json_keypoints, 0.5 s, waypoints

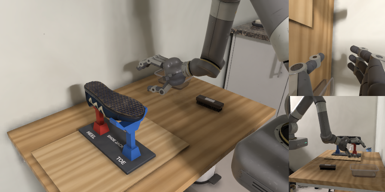R 688 4 121, 85 36 -39, 40 3 91, 76, tips 0 -51 175, 30 48 178, 0 48 178, -30 48 178. Base. Camera -94 613 588, 70 -52 -49, -60 -80 -1
{"arm": {"points": [586.4, -39.6, 167.8, 668.8, 2.3, 77.6, 707.4, 5.5, 165.0], "thumb": [0.0, -50.7, 175.4], "index": [30.3, 48.1, 177.7], "middle": [0.0, 48.1, 178.0], "ring": [-30.3, 47.9, 178.0]}, "base": [0.0, 0.0, 0.000]}

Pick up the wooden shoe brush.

{"arm": {"points": [598.3, -13.7, 176.1, 671.6, -5.4, 70.0, 724.8, -12.4, 149.6], "thumb": [0.0, -51.1, 175.4], "index": [30.3, 48.4, 177.8], "middle": [0.0, 48.5, 178.0], "ring": [-30.3, 48.3, 178.1]}, "base": [0.1, 0.0, 0.000]}
